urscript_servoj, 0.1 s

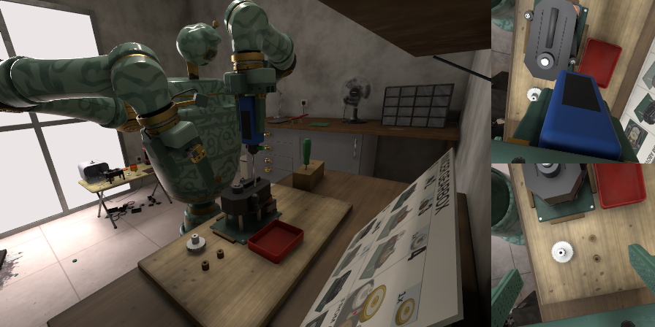R joints 124 53 -110 100 151 -94 148, 478 -230 225, -7 33 -94, 98 20 0, 110. L joints 124 -6 -94 60 156 -120 29, 487 -72 308, 0 0 -100, 98 20 0, 42. Torso joints 309. Base. Camera 893 -401 390, -76 57 -31, 62 79 -6
servoj([2.1691, 0.9304, -1.9249, 1.7386, 2.6276, -1.6402, 2.5808]) # right
rq_move(0) # right
servoj([2.1655, -0.1107, -1.6465, 1.0400, 2.7302, -2.0883, 0.5067]) # left
rq_move(158) # left
set_torso([0.309])
set_base([0.000, 0.000, 0.0000])

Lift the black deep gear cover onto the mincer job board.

servoj([2.1442, -0.1106, -1.6486, 1.0571, 2.6992, -2.0631, 0.5049]) # left
rq_move(181) # left
